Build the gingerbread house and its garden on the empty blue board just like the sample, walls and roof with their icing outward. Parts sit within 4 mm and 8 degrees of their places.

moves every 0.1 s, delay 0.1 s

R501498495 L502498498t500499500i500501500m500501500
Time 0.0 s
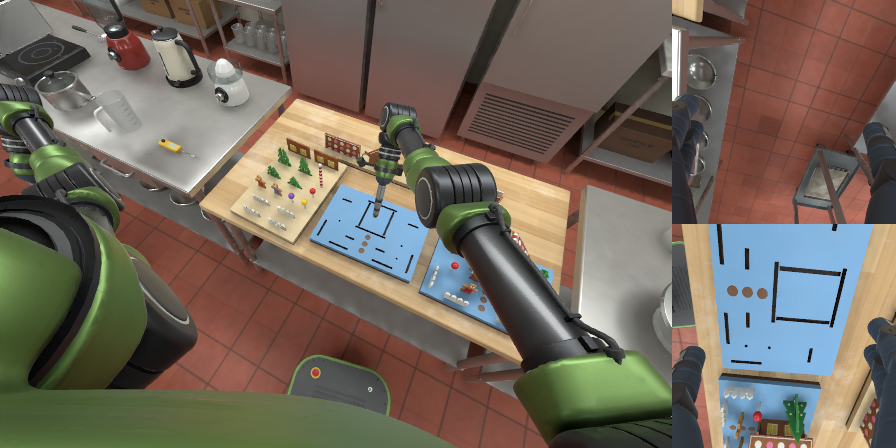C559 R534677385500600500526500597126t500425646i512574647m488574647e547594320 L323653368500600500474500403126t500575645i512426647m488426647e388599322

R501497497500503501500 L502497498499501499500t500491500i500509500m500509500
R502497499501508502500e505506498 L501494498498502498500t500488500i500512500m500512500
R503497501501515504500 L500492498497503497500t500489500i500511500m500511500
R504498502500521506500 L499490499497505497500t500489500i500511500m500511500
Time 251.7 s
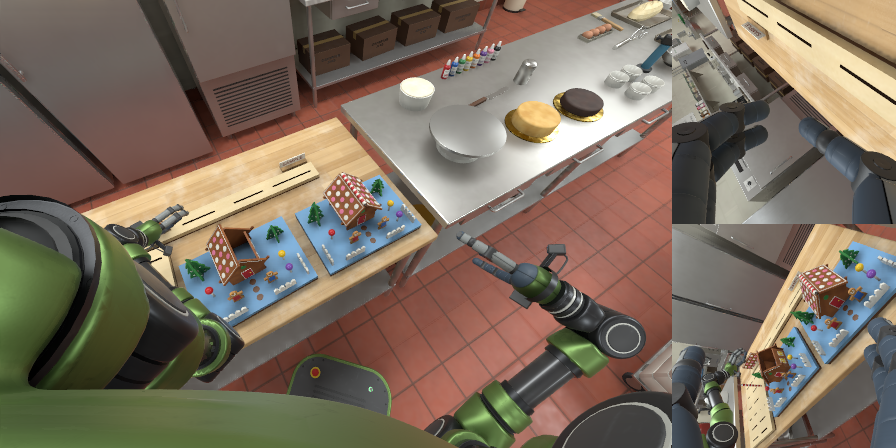C559 R570632316444536574560580506126t500425646i512574647m488574647e548656227 L377686372535543583436576488024t500521645i512480646m488480647e435655273

B450550501
B451549501
B452548501
B454547501
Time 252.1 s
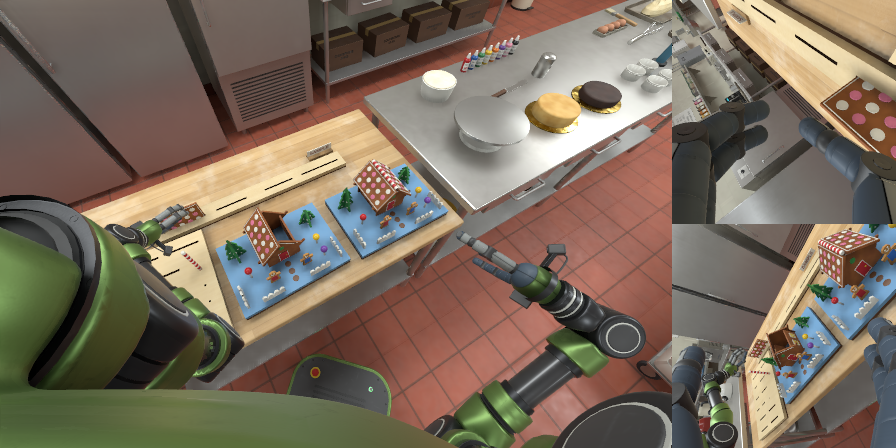C559 R570632316444536574560580506126t500425646i512574647m488574647e548656227 L377686372535543583436576488024t500521645i512480646m488480647e435655273

B456545500
B458542500
B460540501
B462538501
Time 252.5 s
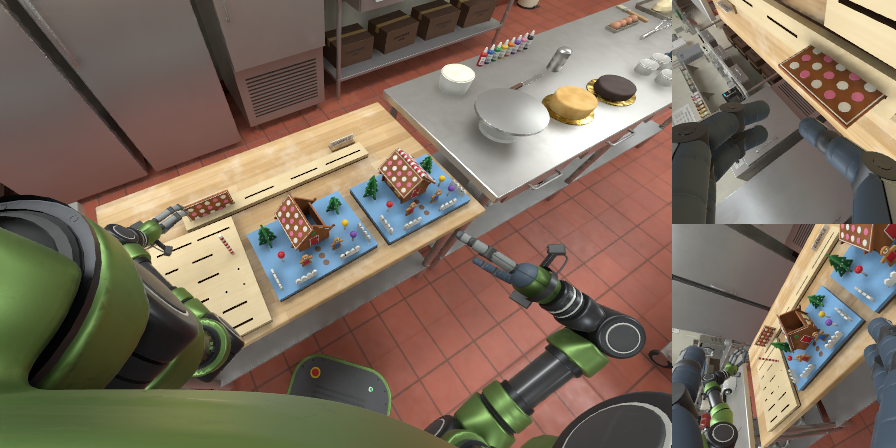C559 R570632316444536574560580506126t500425646i512574647m488574647e548656227 L377686372535543583436576488024t500521645i512480646m488480647e436655273

B465535501
L501499499 B468532500
B471529500
B474526500
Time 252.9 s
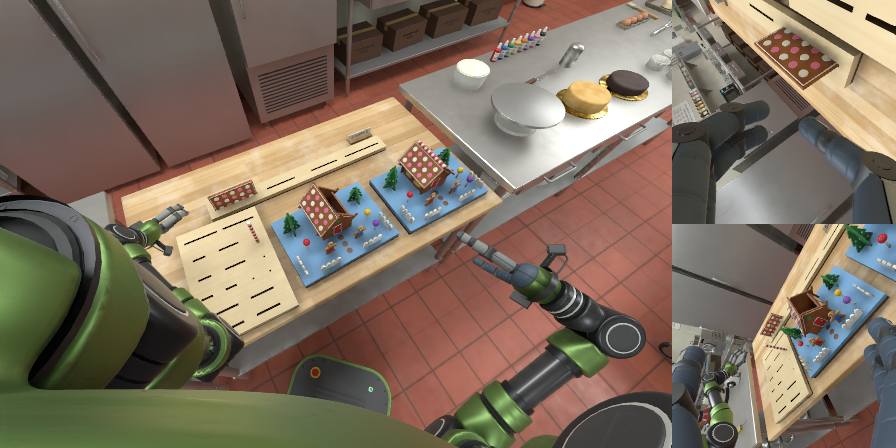C559 R570632316444536574560580507126t500425646i512574647m488574647e548656228 L377686372535543583436576488024t500521645i512480646m488480647e436655273

B477523501
B480520501
B484516500
B488512500
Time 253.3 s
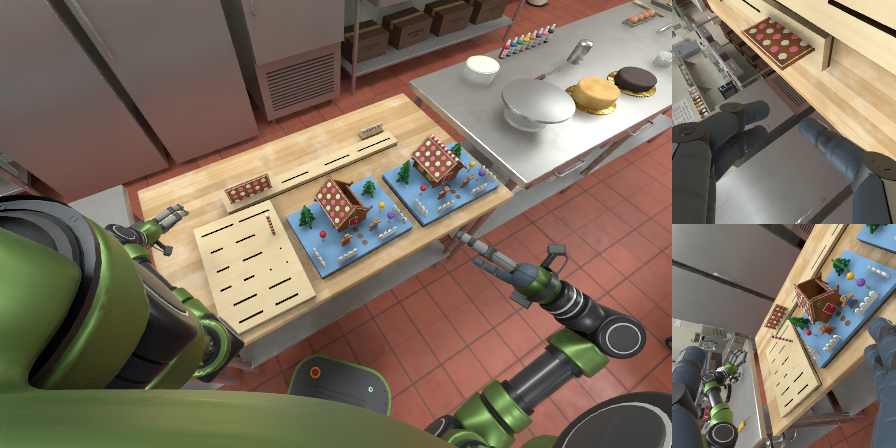C559 R570632316444536574560580507126t500425646i512574647m488574647e548656228 L377686371535543583436576488024t500521645i512480646m488480647e436655273

B491508500
B495505500
hold
hold
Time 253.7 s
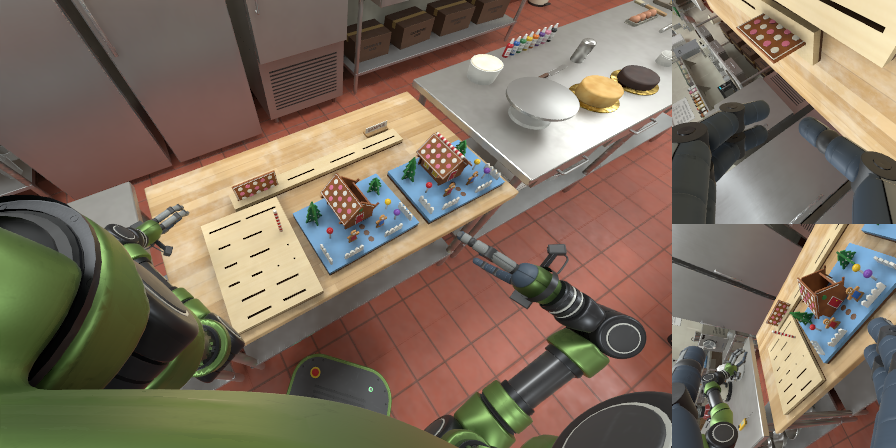C559 R570632316444536574560580507126t500425646i512574647m488574647e548656228 L377686372535543583436576488024t500521645i512480646m488480647e436655273

hold
hold
hold
hold
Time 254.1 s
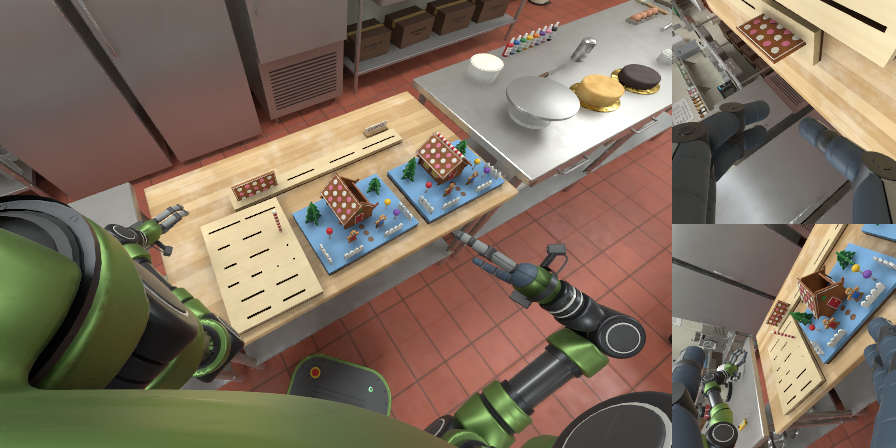C559 R570632316444536574560580506126t500425646i512574647m488574647e547656227 L376686371535543583436576488024t500521645i512480646m488480647e435655272

L504500503499504503500
L508500510498509506500
L514501518497515510500
L518502524496519514500
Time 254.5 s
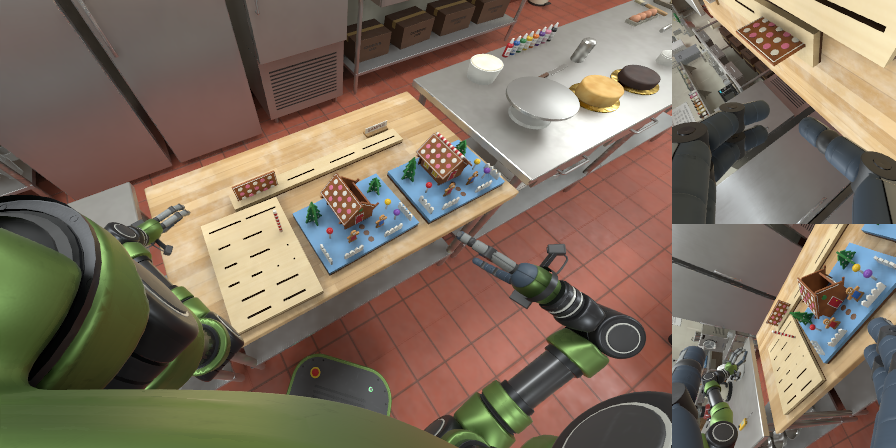C559 R570632316444536574560580507126t500425646i512574647m488574647e548656227 L378686373537545582434574489024t500521645i512480646m488480647e434655274

L522503530495524517500
L525502534494527519500
L528503537493529521500
L530503538493530522500
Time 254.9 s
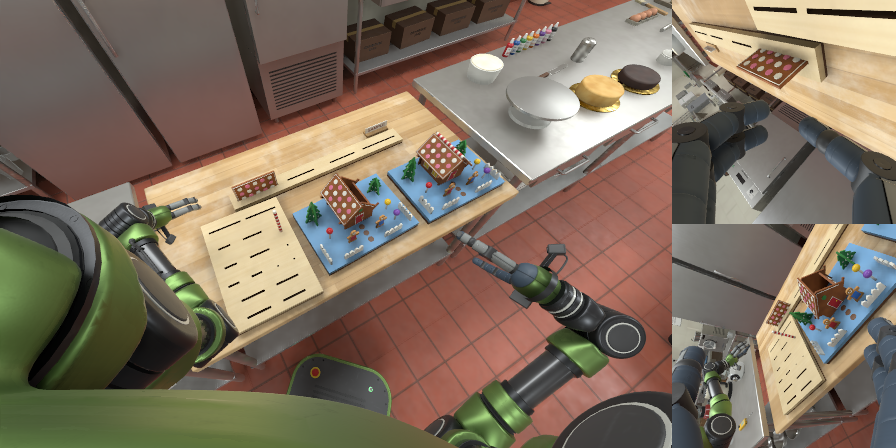C559 R570632316444536574560580506126t500425646i512574647m488574647e548656227 L384687382547556568421561504024t500521645i512480646m488480647e431653280

L531503539492531522500
L531503539492531522500
L531503539492530522500
L532503539492530522500
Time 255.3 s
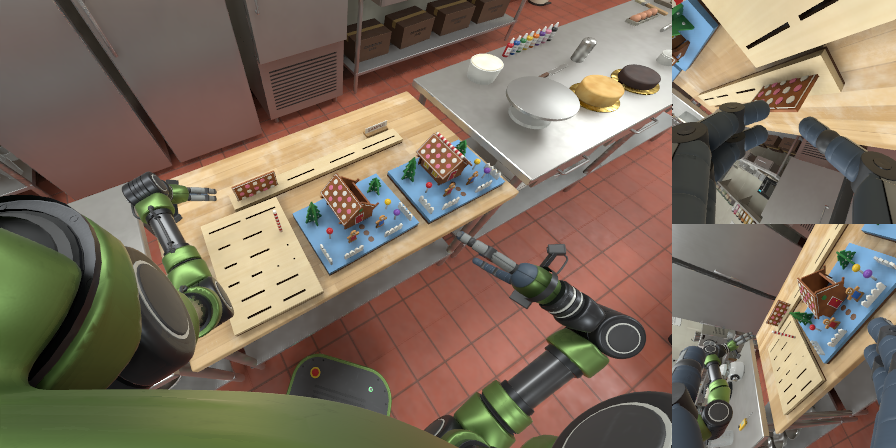C559 R570632316444536574560580506126t500425646i512574647m488574647e547656227 L394689394551573545414542529024t500521645i512480646m488480647e428649292

L532503540491530523500
L533504540491530523500
L533505539491529523500
L533506538492529523500
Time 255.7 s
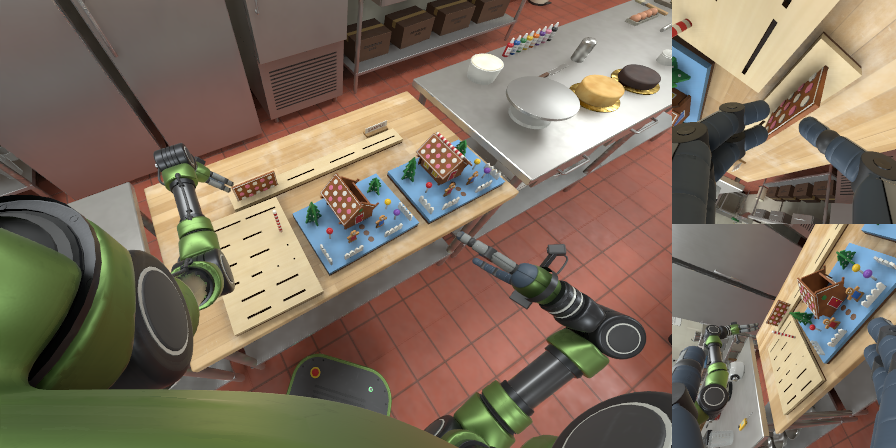C559 R570632316444536574560580506126t500425646i512574647m488574647e547656227 L404691407541589520420525555024t500521645i512480646m488480647e429643306

L532507535492528522500
L530509533493526521500
L527511527494522519500
L522514522495519516500
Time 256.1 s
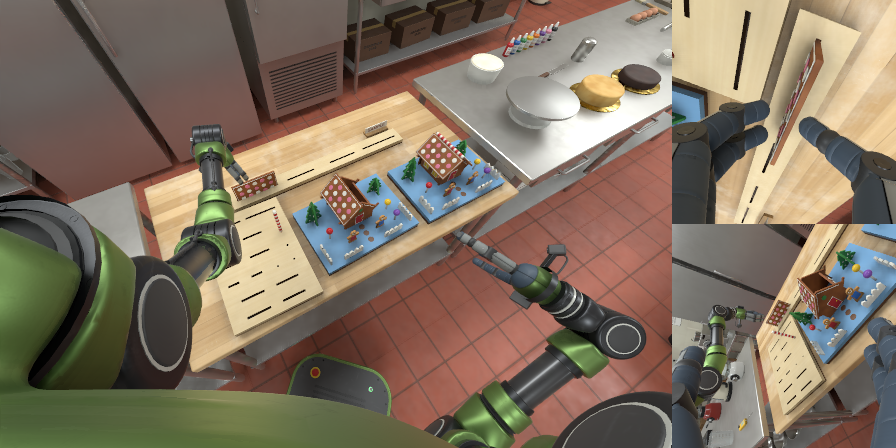C559 R570632316444536574560580506126t500425646i512574647m488574647e547656227 L414695419521598500437513577024t500521645i512480646m488480647e434634321

L516517514497513511500
L510517507498509507500
L505513502
L503506500
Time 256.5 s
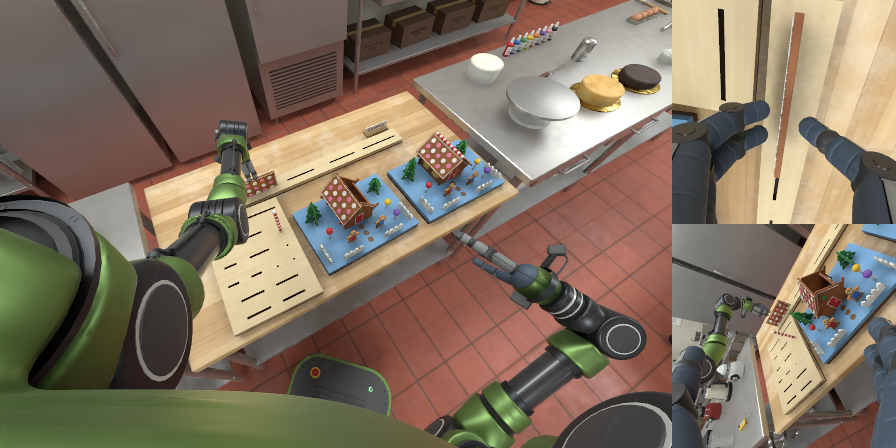C559 R570632315444536574560580506126t500425646i512574647m488574647e547656226 L419700424505600493450509586024t500521645i512480646m488480647e438627329

hold
hold
hold
L500505498
L500511499
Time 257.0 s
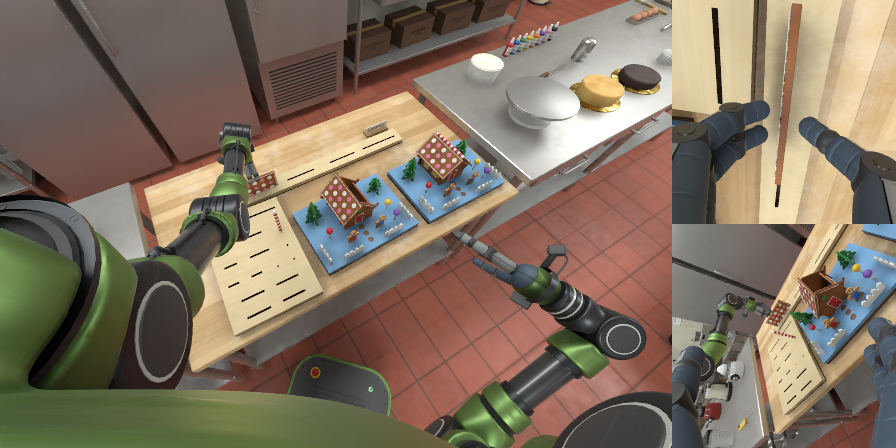C559 R570632316444536574560580506126t500425646i512574647m488574647e547656227 L420702425504600493452508587024t500521645i512480646m488480647e438626330

L500514499
L501513499501500500500
L501508499
L501504498
